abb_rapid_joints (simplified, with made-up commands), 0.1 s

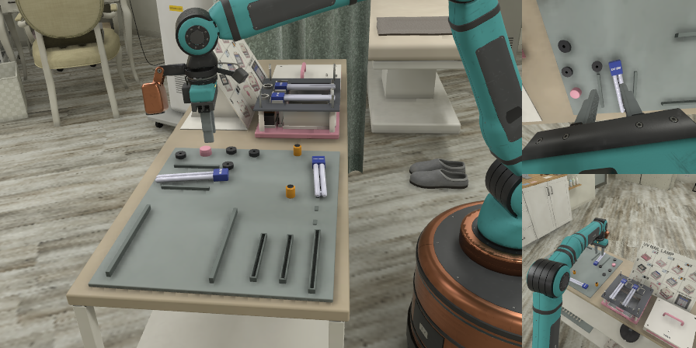R joints -40 20 84 0 78 8, 661 507 115, -2 -2 -100, -53 85 0, 39. Camera -36 1363 610, 48 -73 -48, -85 -53 -5
MoveAbsJ [-40.1,19.7,83.6,0.0,77.9,8.2], v10, fine, tool0;
g_MoveTo 39.0;

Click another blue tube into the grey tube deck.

MoveAbsJ [-41.3,21.5,84.7,0.4,74.6,9.3], v300, fine, tool0;
